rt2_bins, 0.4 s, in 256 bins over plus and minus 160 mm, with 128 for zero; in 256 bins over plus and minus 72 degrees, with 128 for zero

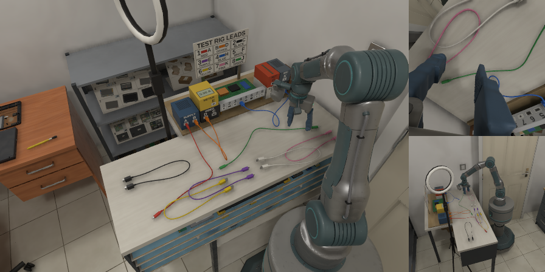R 447 -213 101, 1 -3 -100, 84 54 -1, 59. Base. Camera -101 427 873, 63 -27 -73, -45 -89 -6

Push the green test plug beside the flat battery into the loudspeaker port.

0 125 180 130 127 127 181 87 128 128 128
